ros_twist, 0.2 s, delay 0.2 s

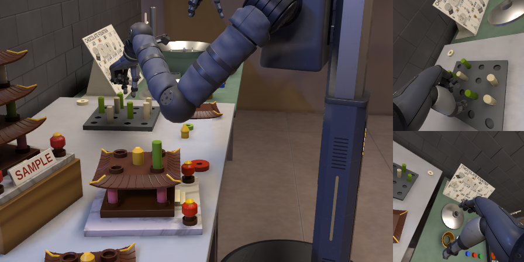R 438 -320 316, 0 0 -100, 100 5 0, 96, tips 15 -12 123, 21 106 124, 4 106 125, -13 107 122, -28 104 102. L 558 59 108, -1 0 -100, -87 49 1, 18, tips 15 -24 124, 15 -70 126, 6 -44 74, -10 -41 66, -21 -39 60. Base. Camera -232 1452 540, 35 -87 -34, -93 -37 0

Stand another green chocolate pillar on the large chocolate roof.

right_twist: {linear: {x: 0.000, y: 0.000, z: 0.000}, angular: {x: 0.00, y: 0.00, z: 0.00}}
right_gripper: {position: 0.096}
right_thumb: {thumb_x: 0.000, thumb_y: 0.000, thumb_z: 0.000}
right_index: {index_x: 0.000, index_y: 0.000, index_z: 0.000}
right_middle: {middle_x: 0.000, middle_y: 0.000, middle_z: 0.000}
right_ring: {ring_x: 0.000, ring_y: 0.000, ring_z: 0.000}
right_little: {little_x: 0.000, little_y: 0.000, little_z: 0.000}
left_twist: {linear: {x: 0.000, y: -0.004, z: -0.002}, angular: {x: 0.00, y: 0.00, z: 0.00}}
left_gripper: {position: 0.019}
left_thumb: {thumb_x: 0.000, thumb_y: 0.000, thumb_z: 0.000}
left_index: {index_x: 0.000, index_y: 0.000, index_z: 0.000}
left_middle: {middle_x: 0.000, middle_y: 0.000, middle_z: 0.000}
left_ring: {ring_x: 0.000, ring_y: 0.000, ring_z: 0.000}
left_little: {little_x: 0.000, little_y: 0.000, little_z: 0.000}
cmd_vel: {linear: {x: 0.000, y: 0.000}, angular: {z: 0.00}}
